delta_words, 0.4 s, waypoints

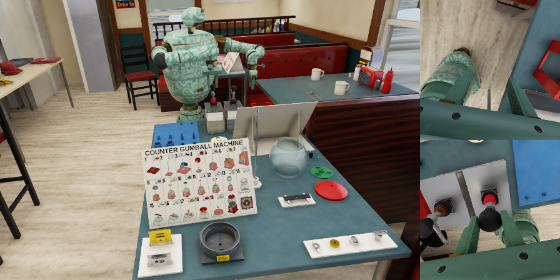R -4 505 1674, 1 100 0, -99 1 -12, 35. L 269 600 1943, 0 100 0, 12 0 -99, 56. Base. Camera 778, -2 46 89, 100 4 0

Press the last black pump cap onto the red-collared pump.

R down 5 away 3 close 10 L right 0 B500500500
